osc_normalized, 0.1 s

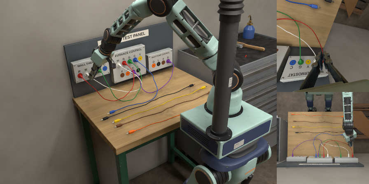R 628 317 187, 51 27 -82, -46 89 0, 4. Base. Camera -622 742 785, 77 -42 -48, -51 -86 -6

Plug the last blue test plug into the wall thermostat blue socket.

[-0.051, -0.028, -0.019, 0.001, 0.003, 0.116, 0.90, 0.000, 0.000, 0.000]
